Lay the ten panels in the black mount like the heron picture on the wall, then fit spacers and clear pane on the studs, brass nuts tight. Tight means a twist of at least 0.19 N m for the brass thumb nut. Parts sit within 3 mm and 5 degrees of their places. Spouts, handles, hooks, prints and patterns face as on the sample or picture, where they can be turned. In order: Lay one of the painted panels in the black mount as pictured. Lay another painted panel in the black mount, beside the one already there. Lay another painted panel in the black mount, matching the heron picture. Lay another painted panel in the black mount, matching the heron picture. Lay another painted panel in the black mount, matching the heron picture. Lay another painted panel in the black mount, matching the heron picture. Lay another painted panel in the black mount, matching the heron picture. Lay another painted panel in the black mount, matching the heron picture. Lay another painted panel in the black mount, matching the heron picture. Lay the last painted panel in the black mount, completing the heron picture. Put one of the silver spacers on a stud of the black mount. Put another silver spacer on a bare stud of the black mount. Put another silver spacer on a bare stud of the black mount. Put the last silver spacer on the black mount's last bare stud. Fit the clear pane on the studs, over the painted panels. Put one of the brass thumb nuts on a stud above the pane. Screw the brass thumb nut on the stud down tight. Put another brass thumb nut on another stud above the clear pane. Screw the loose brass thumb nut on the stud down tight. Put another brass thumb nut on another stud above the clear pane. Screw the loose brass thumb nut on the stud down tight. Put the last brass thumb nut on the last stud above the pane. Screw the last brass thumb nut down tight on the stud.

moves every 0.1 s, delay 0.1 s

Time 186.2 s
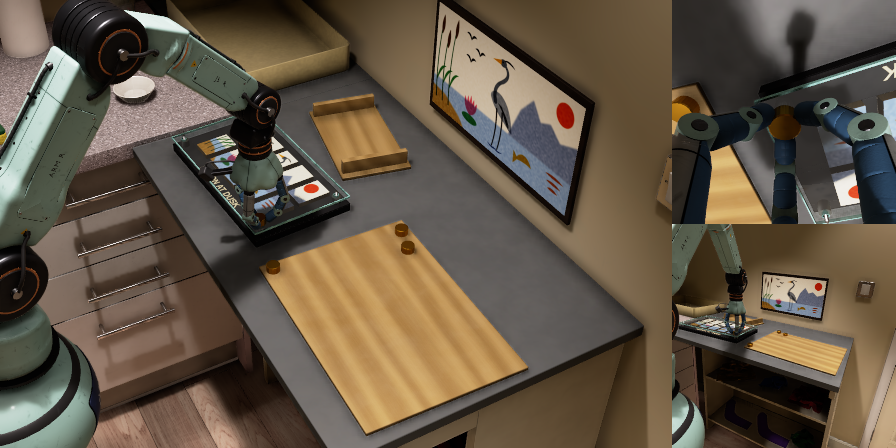C540 R463782588500600500550500587019t500483646i516508646m485509645e417663541

R501501500500556500500
R501501500499556500500
R501501500499557500500
R501502500500556499500
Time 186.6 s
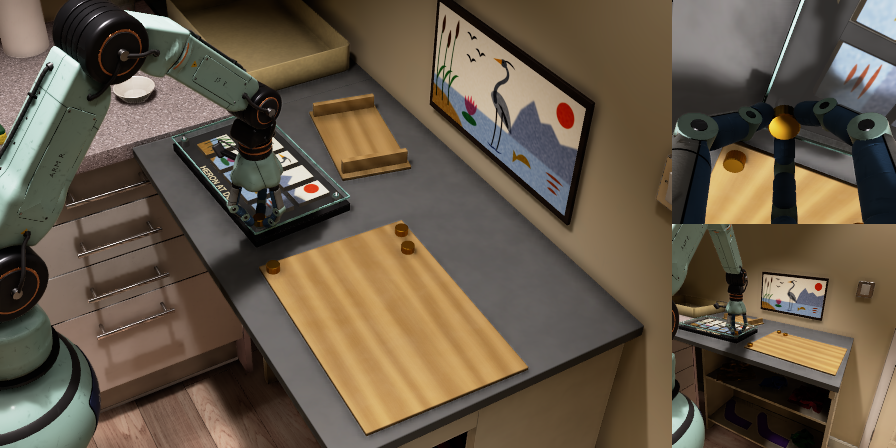C540 R463782588500600500595500530019t500483646i516508646m485509645e417664541

R501501499500556499500
R501501499500556500500
R501502499500557500500
R501501499499557500500i488496495
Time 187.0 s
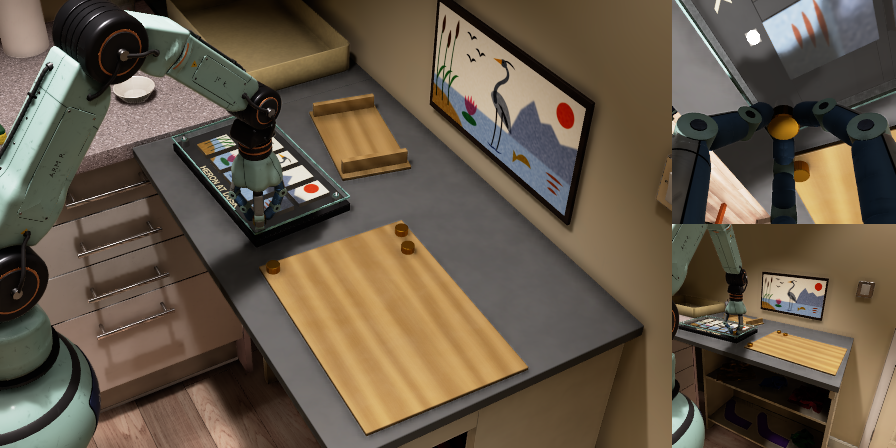C540 R464782588500600500580500440019t500482646i515508645m485508645e417663541

R500501500499557500500
R500502500499557500500
R500501499500556499500
R500501499500557499500
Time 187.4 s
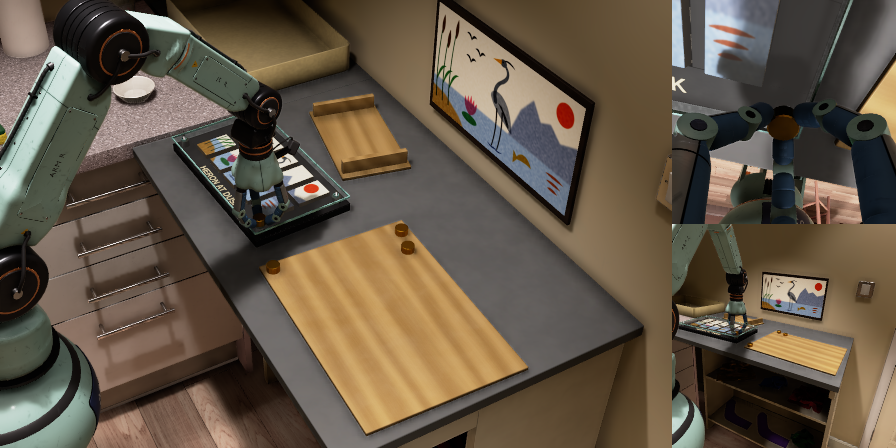C540 R464782588500600500508500400019t500482646i515508645m484508646e417663541

R500502500499553500500
R501502500499533500500
hold
R500501500500502500500
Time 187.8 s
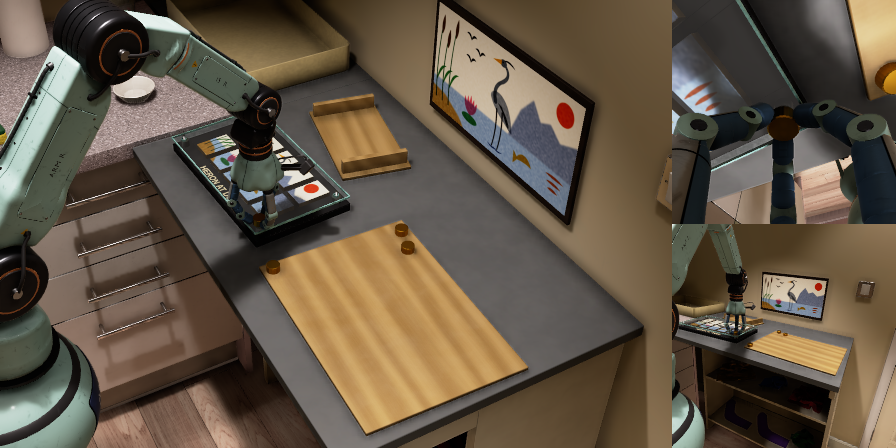C540 R464782588500600500450500414019t500483646i514509645m483508646e417664541

hold
R500500500
hold
hold
hold
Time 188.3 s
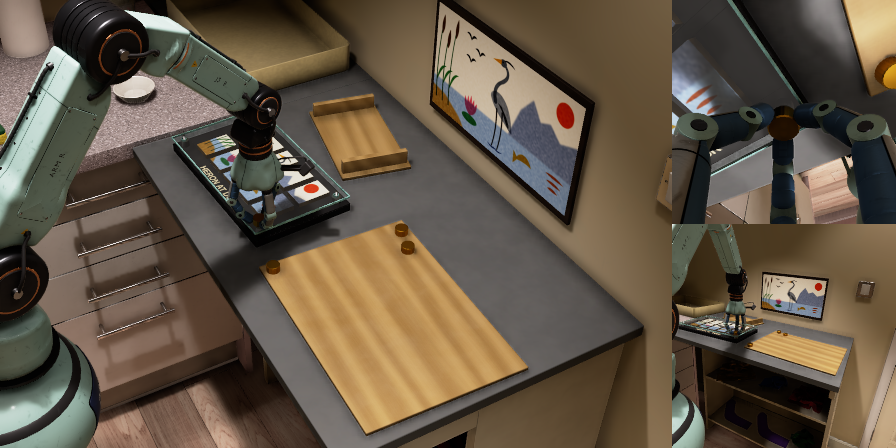C540 R464782588500600500448500415019t500483646i514509646m483508646e417663541

R500501500500496500500t500508497i492495496m510494495
R500502500500490500500t500503499i496498498m504497498
R500502500500481500500t500499500i501500500m499500500
R500502500500471500500t500497500i503501500m498502500
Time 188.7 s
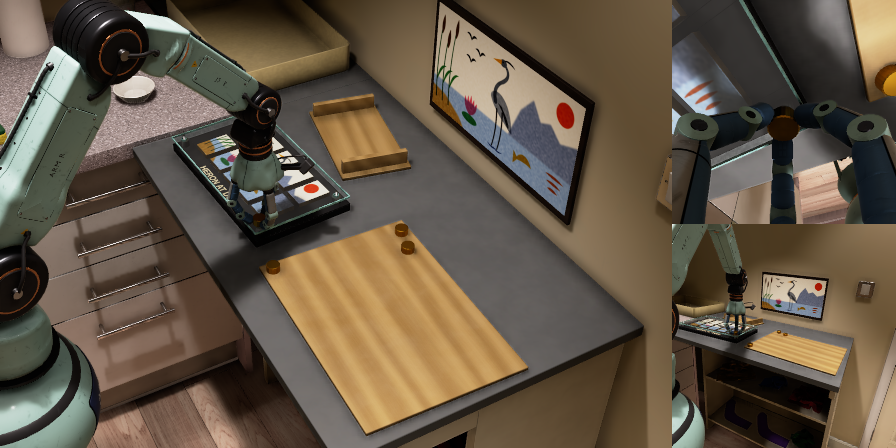C540 R464782588500600500462500408021t500482646i515510646m482508646e417663541

R500502500500458500500
R500501500500448501500
R500500500500444501500
R500499500501443500500t500499500i501501500
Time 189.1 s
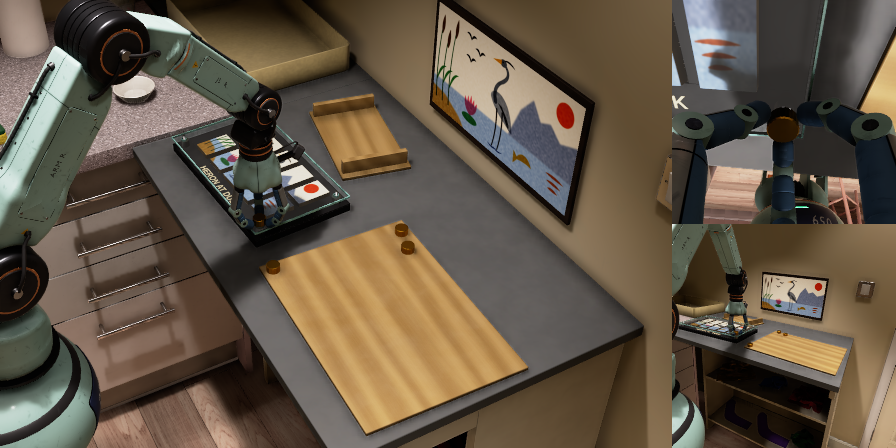C540 R464782588500600500532500405025t500479646i517510646m481510646e418664541

R500500500501444500500
R500500499500444500500t500499500
R500500500500444501500i501500501m500501501
R500500500500443501500
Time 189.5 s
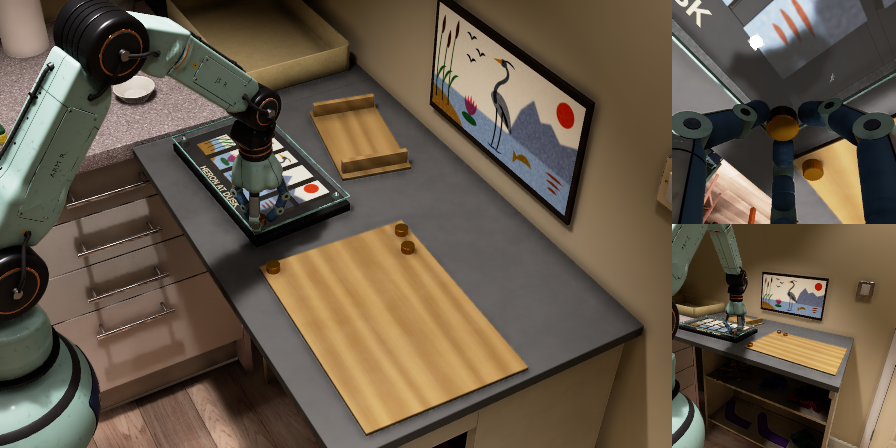C540 R464782588500600500588500452027t500479646i518511646m481510646e417664541

R500500500501444500500t500499500
R500500500501444500500i501500500
R500500500500443500500
R500500500500443500500
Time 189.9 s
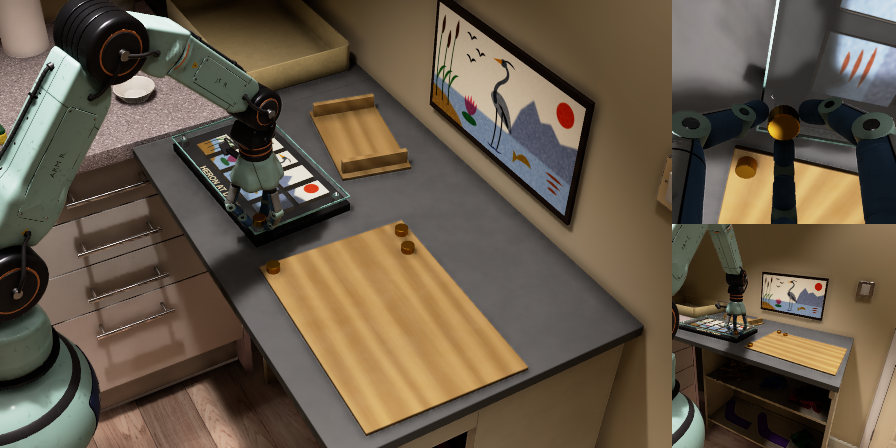C540 R464782588500600500594500535028t500478646i519511646m481511647e417664541

R500500500500444501500
R500500500500444501500
R500500500500443500500
R500500500500444500500
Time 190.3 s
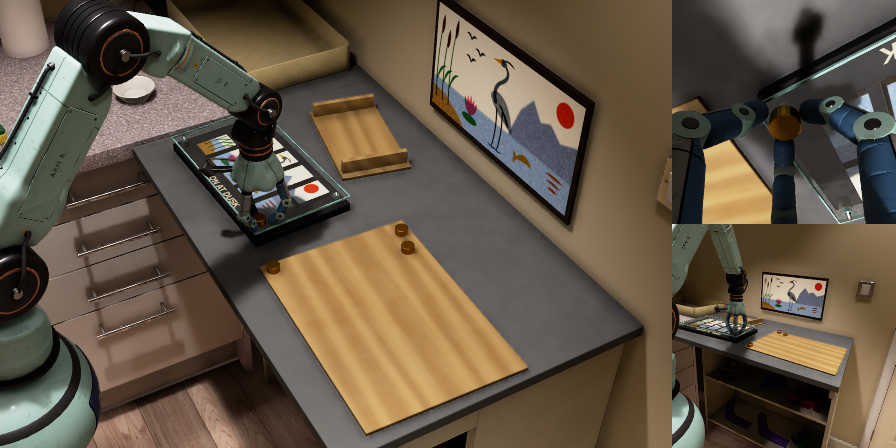C540 R464782588500600500536500593029t500478646i519511646m481511647e418664541

R500500500500444500500
R500500500500444500500
R500500500500443500500
R500500500500444501500
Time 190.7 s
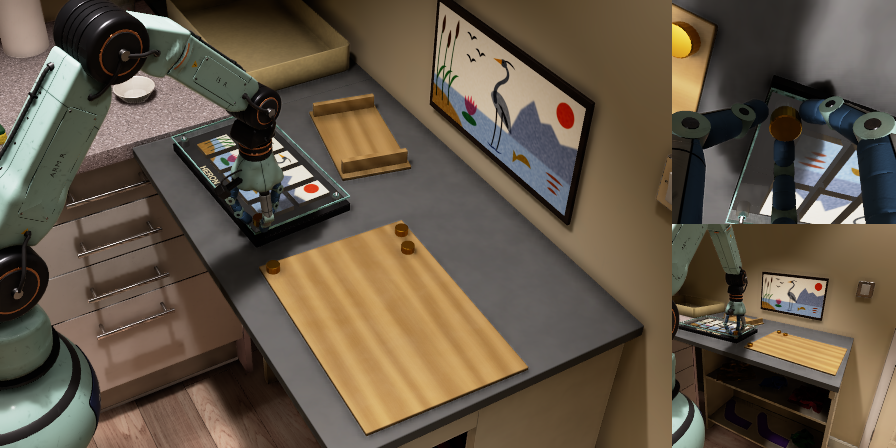C540 R464782588500600500444501583029t500478646i519511646m481511647e417664541

R500500500500444501500
R500500500501443500500
R500500500501443500500
R500500500500444500500
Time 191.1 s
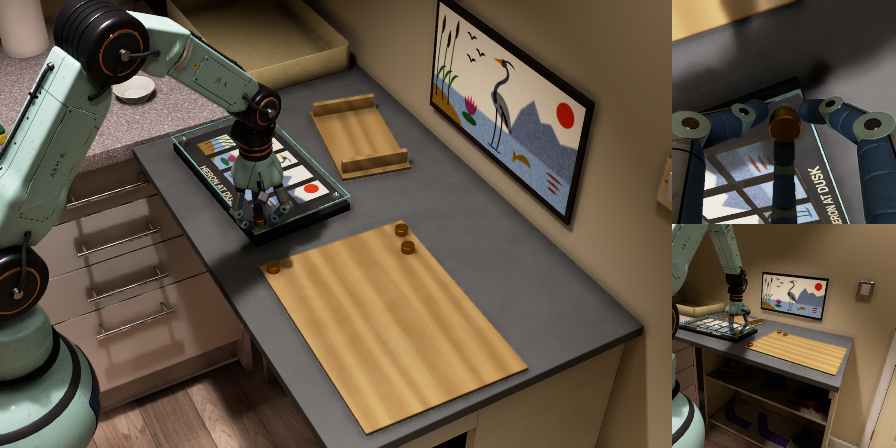C540 R464782588500600500401500512029t500478646i519511646m481511647e417664541

R500500500500444500500
R500500500500448500500
R500500500500468500500
R500500500500489500500
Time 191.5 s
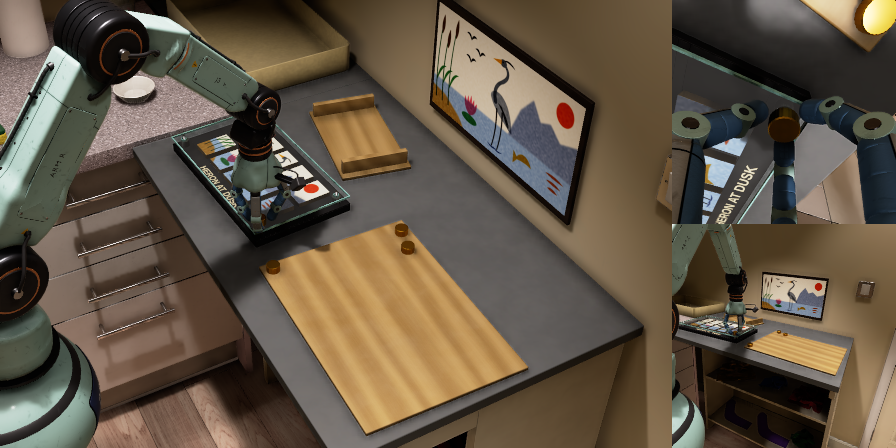C540 R464782588501600500415500448029t500478646i519511646m481511647e417664541

hold
hold
R500500500500504500500t500504500i496498500m505497499
R499499500500509500500
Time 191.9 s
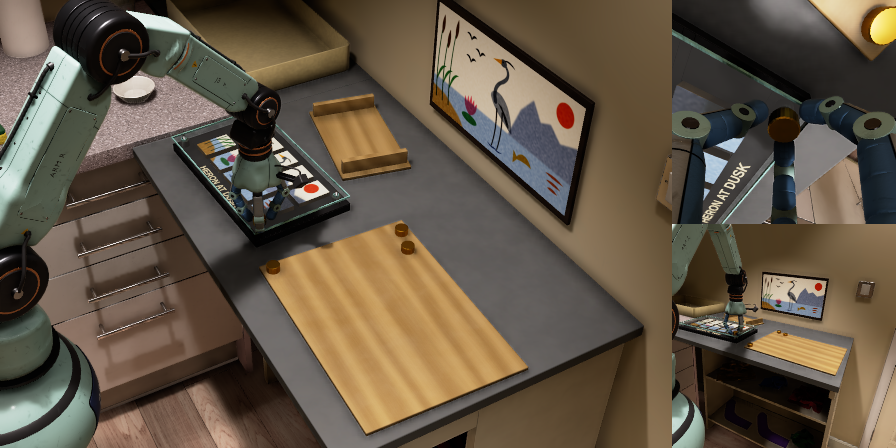C540 R464782588501600500416500446027t500478646i519511646m482511647e417664541

R499499500500519500500t500504500i496498500m505497500
R500500500500530500500t500504500i496498500m499500500
R501500500500542500500t500501500i499500500m501499500
R500500500500551500500t500504498i495497497m506495497
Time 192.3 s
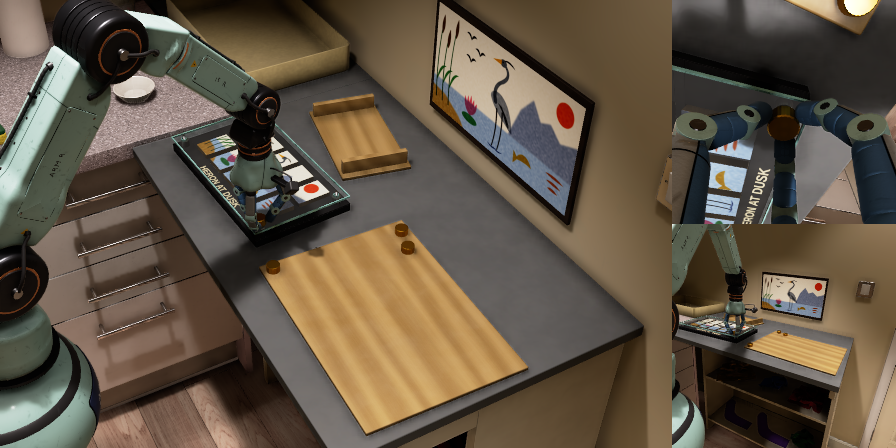C540 R464782588500600500401500487022t500481647i516509647m483511647e417663541

R500500500500555500500t500507497i490495495m511492494
R500500501500557500500t500509495i487493493m514491492
R500500500499557500500t500509496i487494494
R500500500499556500500
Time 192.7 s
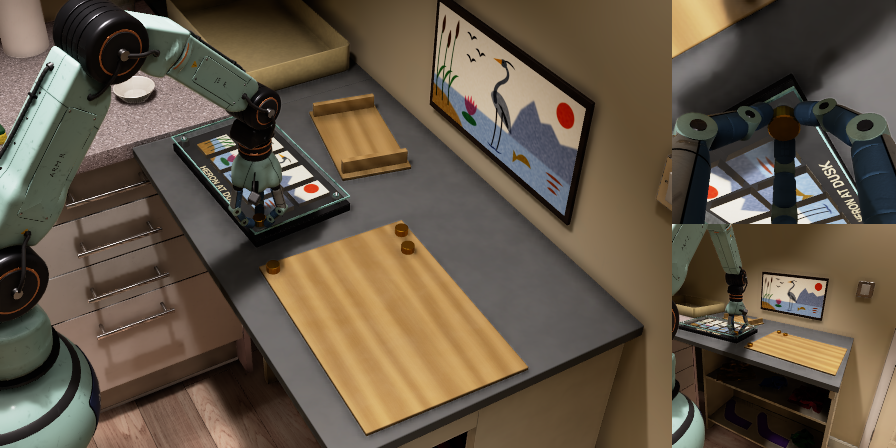C540 R463782588500600500424500565020t500482646i516508646m485510646e417664541

R500500500500556500500m512492494
R500500500500556499500
R500500500499557499500i488495494
R500500500500556500500
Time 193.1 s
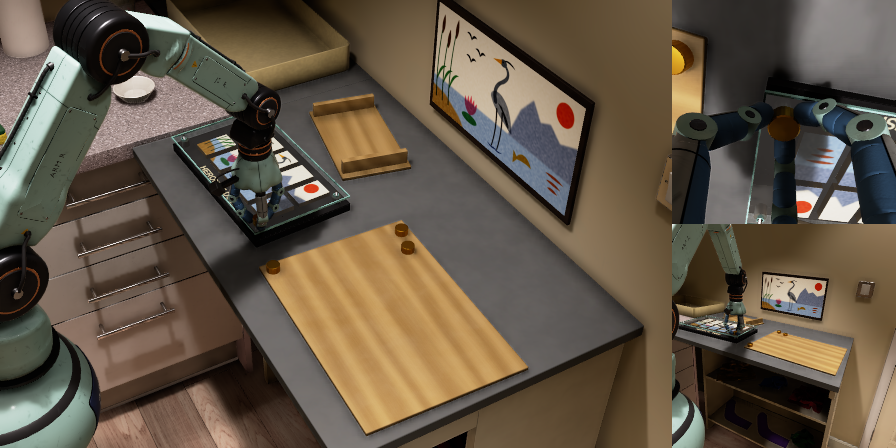C540 R463782588500600500487500599020t500482646i516508646m485509646e417664541

R501500500500557500500
R501500500500557500500
R500500500500557500500
R500500500500557500500
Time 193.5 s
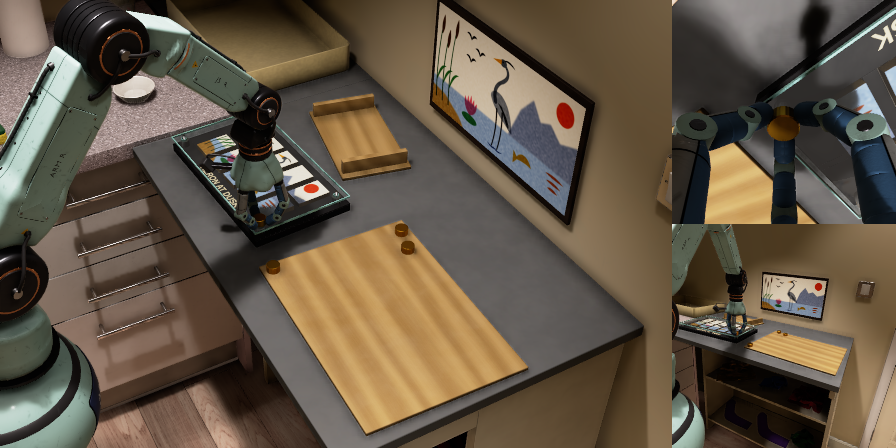C540 R463782588500600500574500567020t500482646i515508646m485509646e417664541

R500500500499556500500
R500500500499556500500
R500500500500557500500
R500500500500557499500
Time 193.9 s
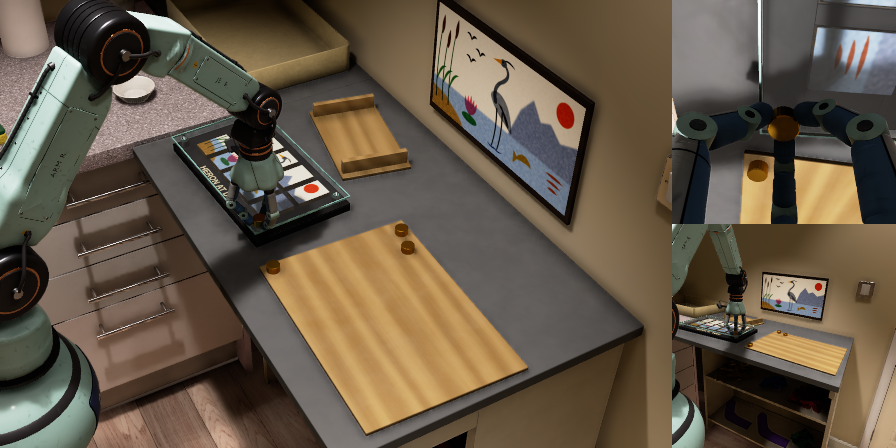C540 R463782588499600500599501489020t500482646i515508646m485509646e418664541

R500500500500557499500
R500500500500556500500
R500500500500557500500
R500500500499556500500
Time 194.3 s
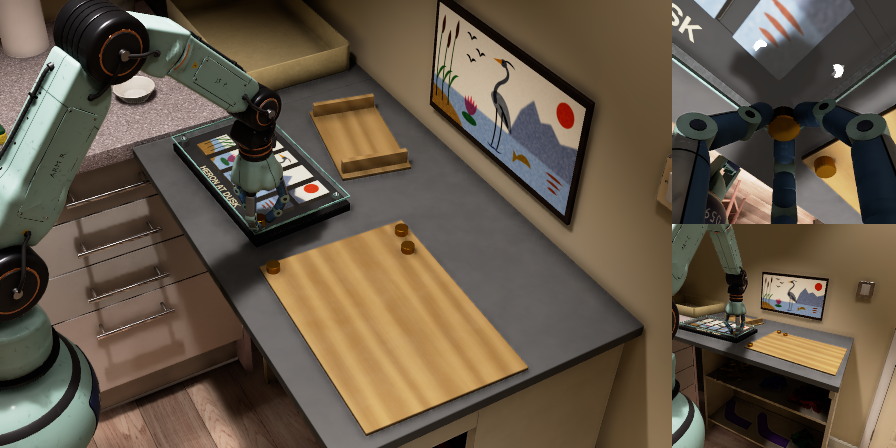C540 R463782588500600500557500418020t500482646i515508646m485509647e417664541

R500500500499557500500
R500500500500557500500
R500500500500556499500
R500500500499553499500i488496494m512492493
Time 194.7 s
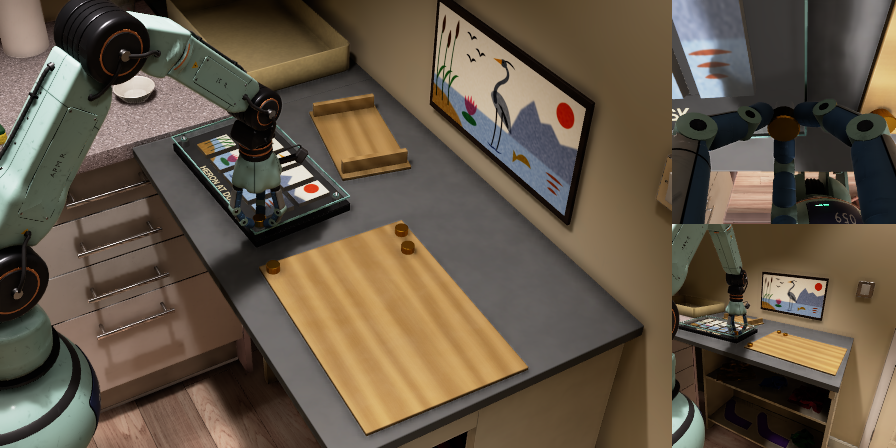C540 R463782588500600500476500403020t500482646i515508646m485509647e417664541

R500500500500533500500
R500500500500512500500
Rt500507497i490496496m510493495
Rt500505498i492497497m509495496
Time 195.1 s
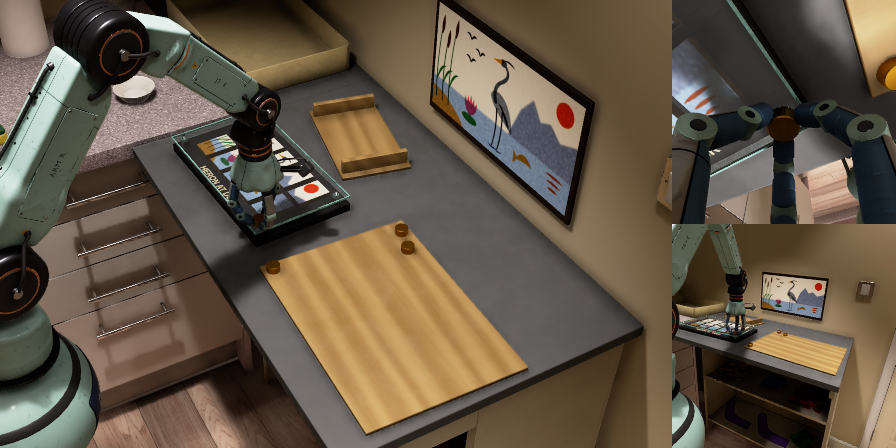C540 R463782588500600500448500415020t500482646i515509646m484509646e417664541

R500500500500499500500t500504498i494498498m507496497
R500500500500496500500t500501499i498499499m502499499
R500500500500491500500t500499500i501500500m499500500
R500500500500481500500t500497500i503501500m498502500
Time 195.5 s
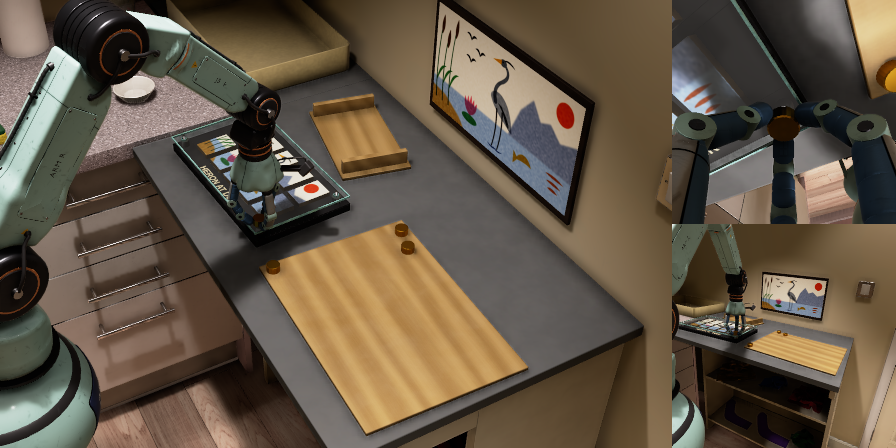C540 R463782588500600500452500412021t500481646i515510646m483509647e417664541

R500500500500470500500m498502500
R500500500500458500500
R500500500500449501500i501501500
R500500500501445501500m499501500
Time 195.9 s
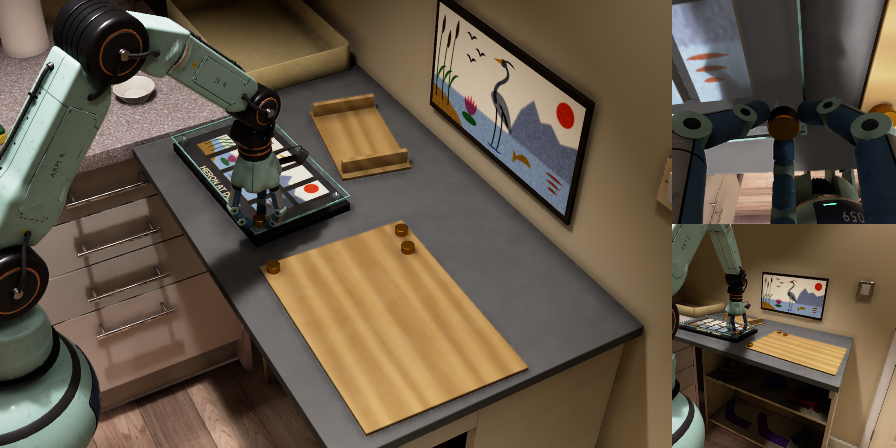C540 R463782588500600500512500401027t500479646i518510646m481511647e417664541

R500500500501444500500t500499500i501501500
R500500500500443500500
R500500500500444500500
R500500500501443501500
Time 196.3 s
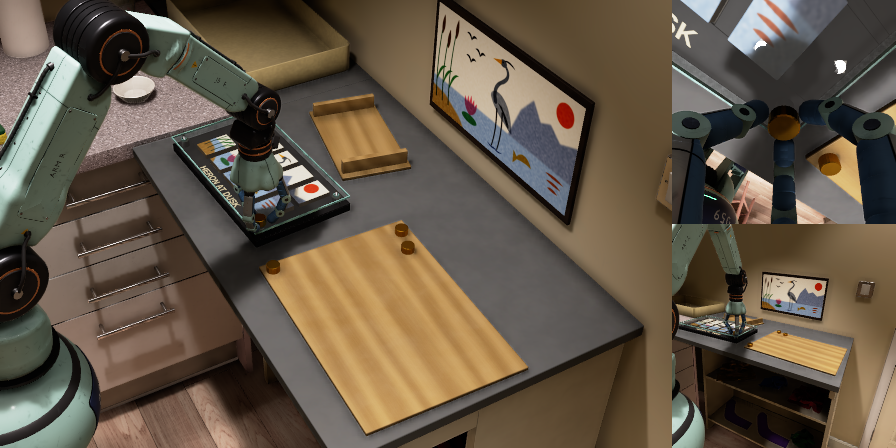C540 R463782588500600500583500444029t500478646i519511646m481511647e417664541

R500500500500444501500
R500500500500444500500
R500500500501444500500
R500499500501444500500
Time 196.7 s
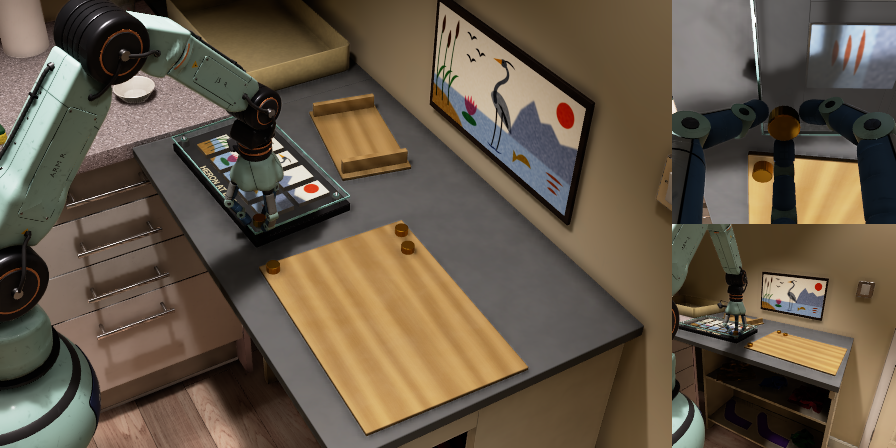C540 R463782588500600500599500514029t500478646i519511646m481511647e417664541

R500499500500443500500
R500500500500443500500
R500500500500443501500
R500500500500444501500
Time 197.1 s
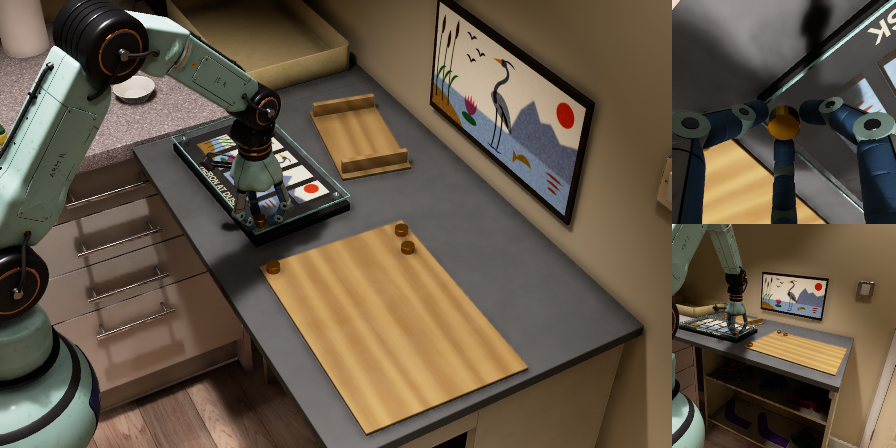C540 R463782588500600500545500590029t500478646i519511646m481511647e417664541

R500500500500444500500
R500500500500444500500
R500500500500444500500
R500500500501443500500
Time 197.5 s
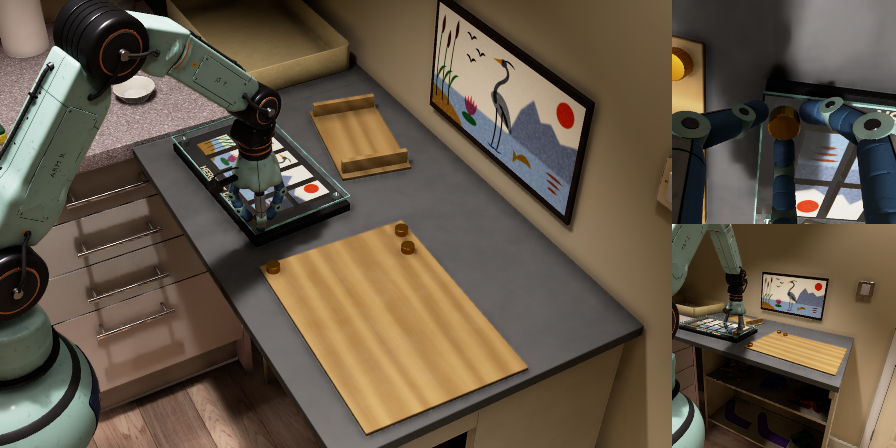C540 R463782588500600500473500596029t500478646i519511646m481511647e417664541

R500500500501444500500
R500500500500443500500
R500500500500443500500
R500500500500444500500
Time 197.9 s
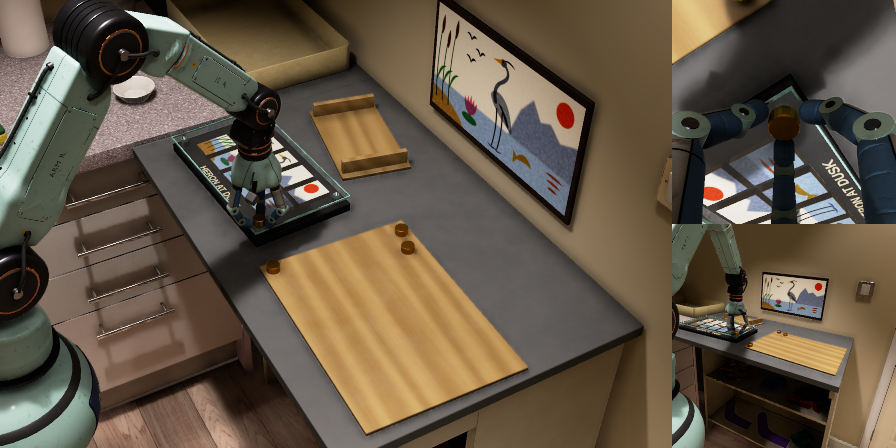C540 R463782588500600500410500543029t500478646i519511646m481511647e417663541

R500500500500443500500
R500500500500444500500
R500500500500447500500
R500500500500467500500
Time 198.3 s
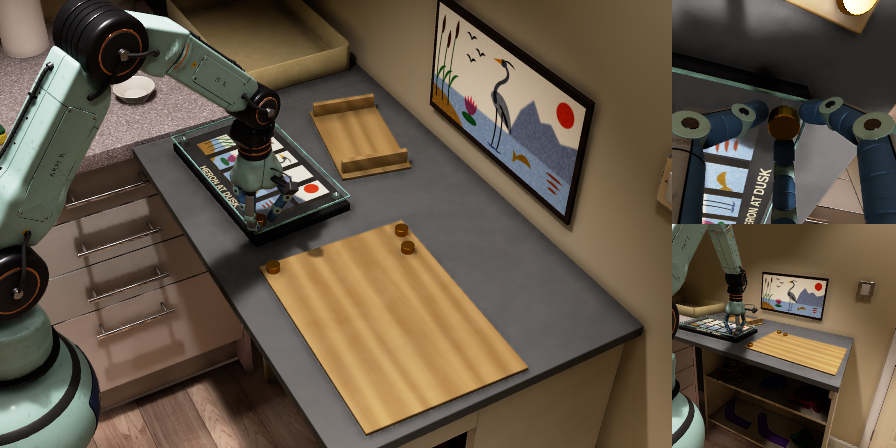C540 R463782588501600500412500452029t500478646i519511646m481511647e417663541

R500499500500489500500
hold
R500500500
Rt500504500i496497500m505497500
R500500500500504500500
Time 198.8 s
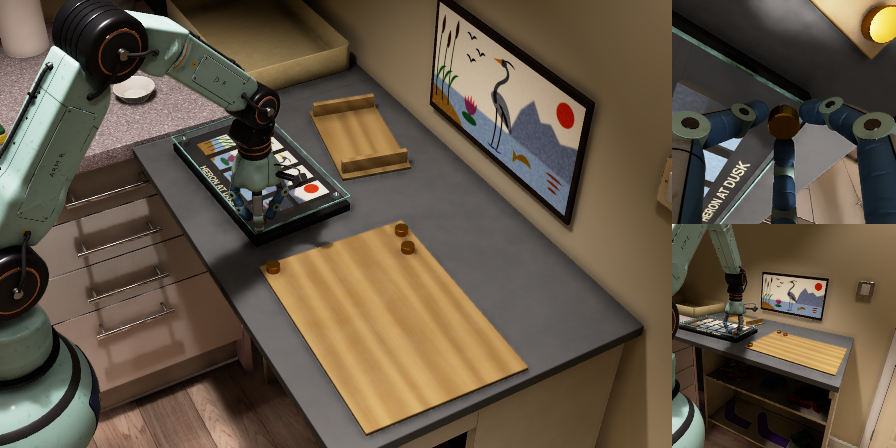C540 R463782588501600500417500444029t500478646i519511646m481511647e417663541

R500500500500509500500t500504500
R500500500500519500500t500504500m501499499
R500500500500529500500t500502499i495498498m505497497
R500500500500542500500t500506497i490496495m510494495
